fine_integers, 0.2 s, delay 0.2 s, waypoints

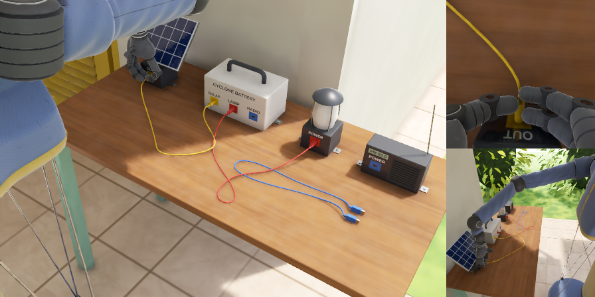R 791 245 43, 6 0 -100, -7 100 0, 1, tips 0 -14 159, 15 7 162, -15 13 161. Base. Camera -352 -986 1068, 62 47 -63, 61 -79 2
79109,24498,4321,-1116,30767,-23,125,0,-1407,15895,1517,683,16160,-1517,1251,16090,0,0,0

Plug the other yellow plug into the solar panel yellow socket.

80183,24535,4467,-1105,30762,105,0,0,1086,14036,1517,-1562,14508,-1517,-1025,14649,27,63,2
